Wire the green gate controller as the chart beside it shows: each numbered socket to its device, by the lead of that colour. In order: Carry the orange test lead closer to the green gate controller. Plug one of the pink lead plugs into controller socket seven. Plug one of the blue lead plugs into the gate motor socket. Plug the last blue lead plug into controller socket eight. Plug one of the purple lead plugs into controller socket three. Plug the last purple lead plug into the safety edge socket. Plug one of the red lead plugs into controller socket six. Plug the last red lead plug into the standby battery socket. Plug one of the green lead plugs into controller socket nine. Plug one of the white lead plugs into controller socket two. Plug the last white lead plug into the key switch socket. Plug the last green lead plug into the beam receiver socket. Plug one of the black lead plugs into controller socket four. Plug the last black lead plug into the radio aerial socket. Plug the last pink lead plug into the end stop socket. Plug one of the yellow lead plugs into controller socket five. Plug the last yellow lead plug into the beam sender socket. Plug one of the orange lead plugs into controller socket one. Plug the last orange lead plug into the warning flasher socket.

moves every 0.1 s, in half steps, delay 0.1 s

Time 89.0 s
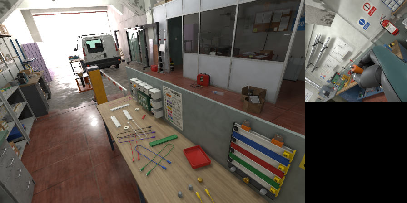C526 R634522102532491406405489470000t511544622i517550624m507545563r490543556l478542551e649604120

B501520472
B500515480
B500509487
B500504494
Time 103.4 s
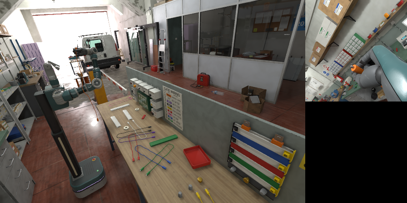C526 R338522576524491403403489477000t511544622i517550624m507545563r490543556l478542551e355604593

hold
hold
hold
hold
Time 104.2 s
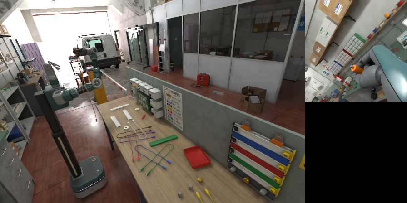C526 R338522576524491403403489477000t511544622i517550624m507545563r490543556l478542551e355604593

hold
hold
hold
hold
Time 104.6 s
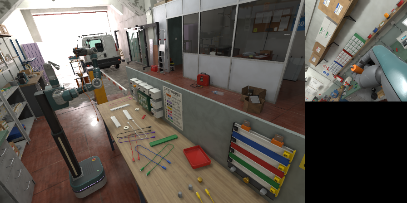C526 R338522576524491403403489477000t511544622i517550624m507545563r490543556l478542551e355604593

B502502502
B507508510
B516517523
B526527537
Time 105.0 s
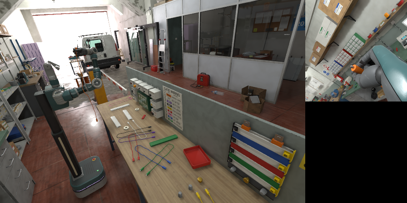C526 R339522576525491403403489476000t511544622i517550624m507545563r490543556l478542551e355604595

B534535548
B539542556
B542547562
B544549565
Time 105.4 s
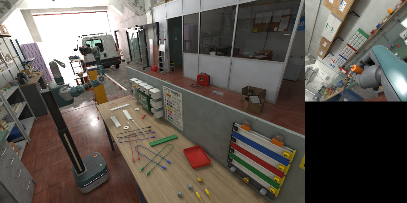C526 R342522609537491407407489464000t511544622i517550624m507545563r490543556l478542551e355604628

B544549566
B542547563
B539543558
B534537550
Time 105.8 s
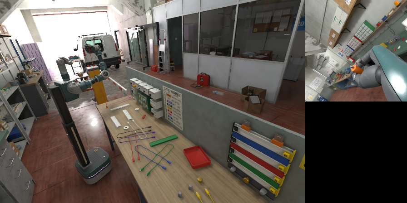C526 R338522654554491416416489447000t511544622i517550624m507545563r490543556l478542551e349604675

B527529540
B519521528
B510511515
hold
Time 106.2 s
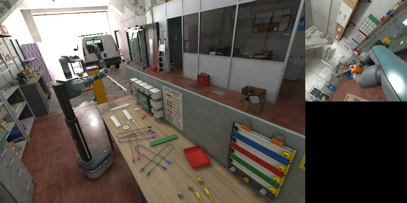C526 R331522683564491423423489437000t511544622i517550624m507545563r490543556l478542551e340604704

hold
hold
hold
hold
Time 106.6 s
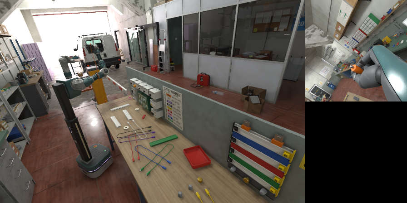C526 R331522682564491424423489437000t511544622i517550624m507545563r490543556l478542551e339604705

hold
hold
hold
hold
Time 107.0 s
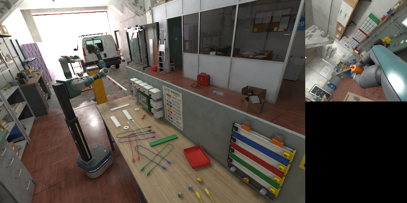C526 R331522684564491424423489437000t511544622i517550624m507545563r490543556l478542551e339604706

hold
hold
hold
hold
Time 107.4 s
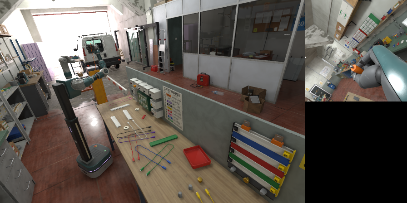C526 R331522683564491424423489437000t511544622i517550624m507545563r490543556l478542551e339604706

hold
R516506511496488503500
R539514526495476505500
R564522541491462506500
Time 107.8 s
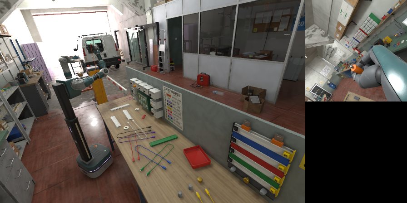C526 R333522684566491426425488435000t511544622i517550624m507545563r490543556l478542551e338605706

R578526551489452506500
R588530559491448506500
R591528565493446505500
R588526572497446505500
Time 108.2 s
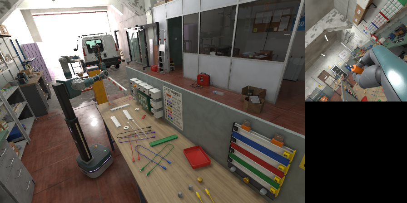C526 R350528695586490450449480416000t511544622i517550624m507545563r490543556l478542551e336613709

R585526576501446506500
R582528581503448508500
R576532584501448508500
R572536583496448509500
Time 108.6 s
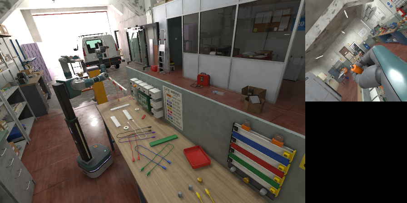C526 R370534713599493486485478404000t511544622i517550624m507545563r490543556l478542551e332619711

R562542576487448506500e499548496
R535548551485450495500e515574481
R508552523487452482500
R488552502489454473500
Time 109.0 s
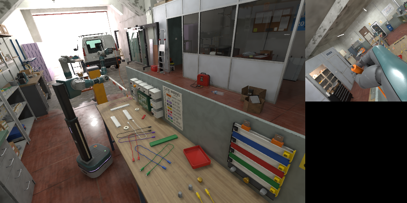C526 R383543730597496522520472406000t511544622i517550624m507545563r490543556l478542551e332629711

R478550492490456469500
R474550490494456469500
R474550490496456468500
R476550490497456470500e528594406
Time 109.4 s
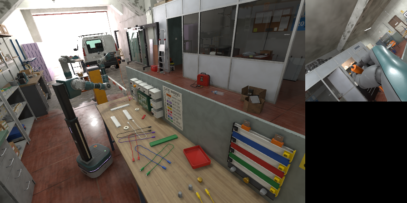C526 R379553731583480553542459419000t511544622i517550624m507545563r490543556l478542551e336652700

R476552490499454472500e530584393
R476550488501452473500
R476550488501452473500
R476550488502452475500
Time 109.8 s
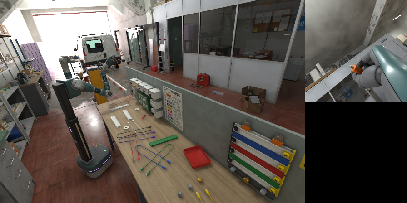C526 R374563730555466576557448436000t511544622i517550624m507545563r490543556l478542551e341670679

R474552488504450477500e506548377
R473550487504450479500
R473550487503450481500
R471550485503448481500
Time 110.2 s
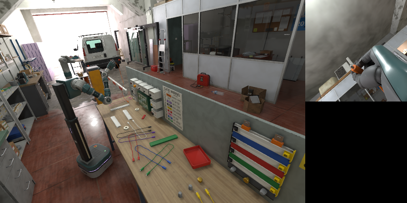C526 R368574728519458589566439457000t511544622i517550624m507545563r490543556l478542551e342681654

R471550485503448483500
R471552483501448484500
R469552483500448486500
R466550482500446486500
